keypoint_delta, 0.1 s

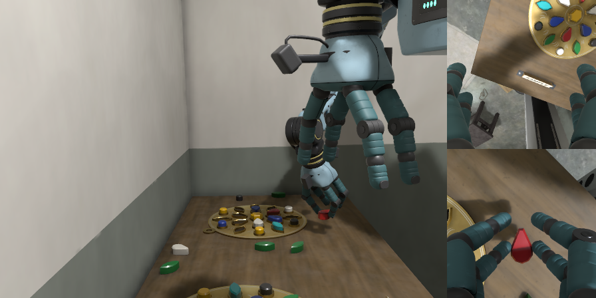R 252 301 936, 32 91 27, 64 0 -77, 20, tips 19 -18 131, 19 18 131, -19 20 132, -19 -20 132. L 137 85 421, 0 100 0, -33 0 94, 112, tips 19 66 131, 19 -66 131, -19 -66 131, -19 66 131. Base. Camera 374, -1 15 99, 100 4 0

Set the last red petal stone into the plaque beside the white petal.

R441498530502499501504499491t500500500i500500500m500497499r500503499 L500500500 B500500500
